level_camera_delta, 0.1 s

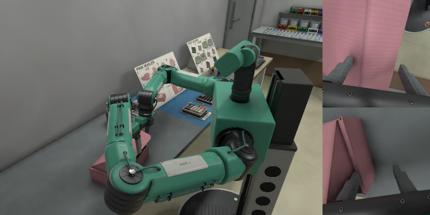R -95 732 920, -11 97 -22, 45 25 86, 64. L -136 641 741, 9 99 -5, 88 -10 -47, 90. Base. Camera 812, 0 52 86, 100 0 0

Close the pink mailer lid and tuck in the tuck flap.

R501515501505500498499 L488515506503500506501 B500500500
